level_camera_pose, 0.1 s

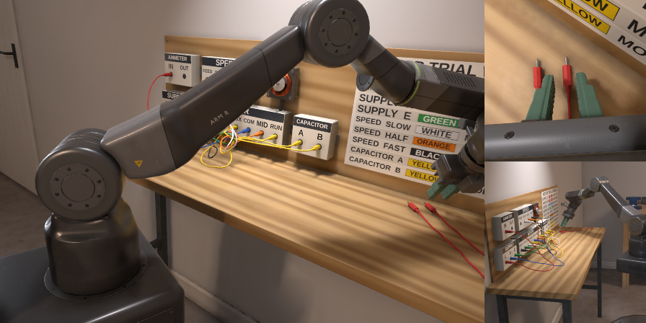R 467 312 709, -4 82 57, 100 1 6, 23. Base. Camera 1187, 2 34 94, 100 -5 0
R617578427496582557600501506023 B500500500

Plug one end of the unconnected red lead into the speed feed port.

R617582429497582557600500505023
